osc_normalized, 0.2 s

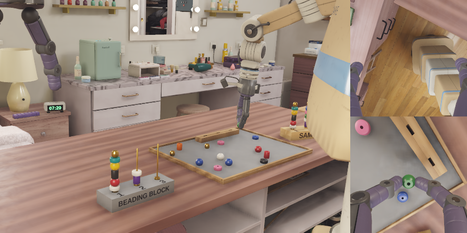R 352 -622 59, 9 3 -100, 39 -92 1, 14, tips 0 -16 145, 0 15 146. L 453 280 307, 0 0 -100, 0 -100 0, 126, tips 0 75 146, 0 -74 147. Base. Camera 95 687 410, 34 -91 -25, -93 -36 4

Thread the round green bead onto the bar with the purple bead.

[0.054, 0.255, 0.106, 0.000, 0.015, 0.169, 1.00, 0.000, 0.000, 0.000, 0.000, 0.000, 0.000, 0.000, 0.000, 0.000, 0.000, 0.000, 0.000, -1.00, 0.000, 0.000, 0.000, 0.000, 0.000, 0.000, 0.000, 0.000, 0.000]
